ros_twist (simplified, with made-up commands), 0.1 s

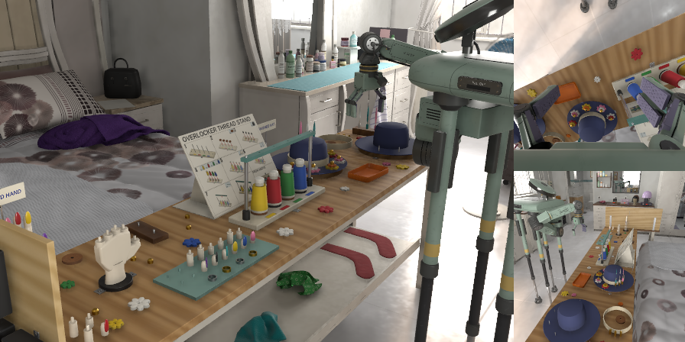R 550 -36 319, 0 0 -100, 11 99 0, 120. Base. Camera -815 1465 786, 76 -57 -32, -60 -80 0

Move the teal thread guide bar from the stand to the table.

twist: {linear: {x: 0.110, y: 0.243, z: -0.038}, angular: {x: -0.01, y: 0.02, z: -1.09}}
gripper: {position: 0.080}
cmd_vel: {linear: {x: 0.000, y: 0.000}, angular: {z: 0.00}}
